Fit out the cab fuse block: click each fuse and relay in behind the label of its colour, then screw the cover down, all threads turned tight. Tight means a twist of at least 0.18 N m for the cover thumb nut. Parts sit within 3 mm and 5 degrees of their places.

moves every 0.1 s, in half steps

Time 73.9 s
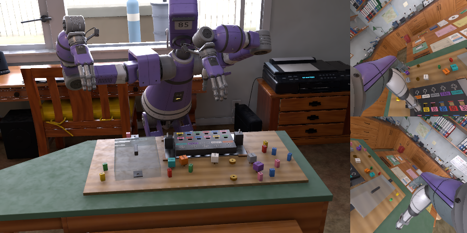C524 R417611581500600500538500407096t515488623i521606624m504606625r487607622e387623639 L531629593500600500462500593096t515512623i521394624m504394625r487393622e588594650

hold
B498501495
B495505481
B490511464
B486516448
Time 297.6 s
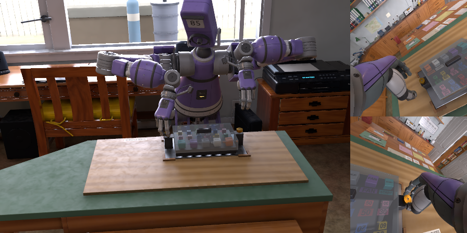C524 R487672596500600500458500409012t507533623i526559625m505559624r490542557e425610638 L566648610500600500493500600045t515483624i524424625m506423625r490460566e638603654

R502498500500528502500e530488475
R502498500500510500500t518529488i494483493m501488495r499501499
hold
Rt520529487i494482492m499487494
Rt516523492i496485495m499490496
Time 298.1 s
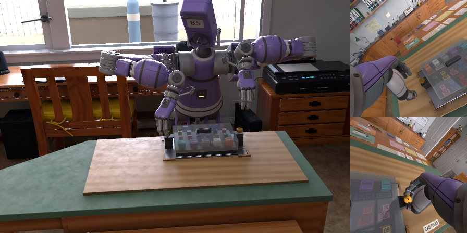C524 R487672596500600500447499415013t507532623i525561625m506560624r489543555e429608636 L566648610500600500493500600045t515483624i524424625m506423625r490460566e638603654

Rt506508498i499495498m500497498
R502496500t499500500i501500500m501501500
Rt500499500i500501500m501501500
R502496498
R502486500t501500500i500501500m500500499
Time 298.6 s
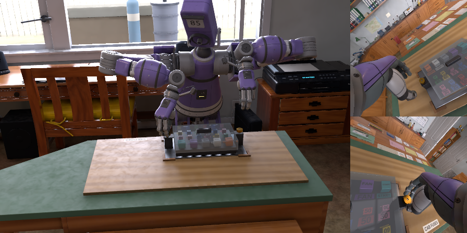C524 R487672596500600500447500415018t506530623i526563626m506562625r489543555e429608636 L566648610500600500493500600045t515483624i524424625m506423625r490460566e638603654

R500472502t501497499i500504499m500504499
R494452509t505490500i500510499m500511499r501498504
R487436517t507486501i498514500m500515501r501497506e485472528
R485432524t506490501m500510501r501498508e482472532
R483436526502500500500t504495501i498505500r500499506e482478532
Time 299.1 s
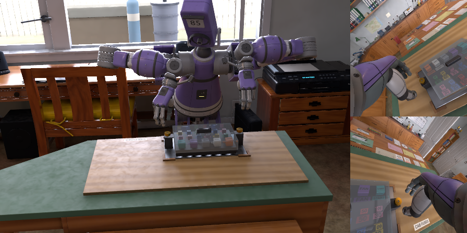C524 R485658599500600500447500415043t512518623i524576625m506576625r490540561e426603641 L566648610500600500493500600045t515483624i524424625m506423625r490460566e638603654

R485448524r500500504e483486528
R488458519t502500501e487488523
R491474514r500500501e491496514
R494484509m500501500r500500501e491502508
R497494505e498504500
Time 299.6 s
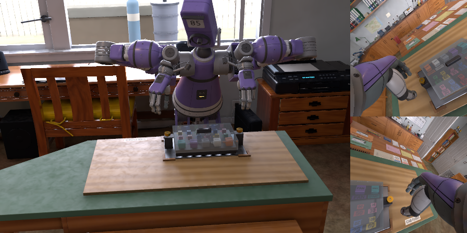C524 R482648604500600500447500415045t515517625i524577625m506576625r490540566e422601647 L566648610500600500493500600045t515483624i524424625m506423625r490460566e638603654

hold
hold
hold
hold
hold
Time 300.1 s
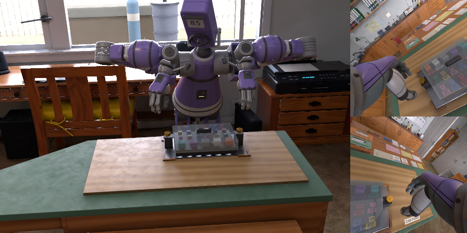C524 R482648604500600501447500415045t515517625i524577625m506577625r490540566e422601646 L566648610500600500493500600045t515483624i524424625m506423625r490460566e638603654

hold
hold
hold
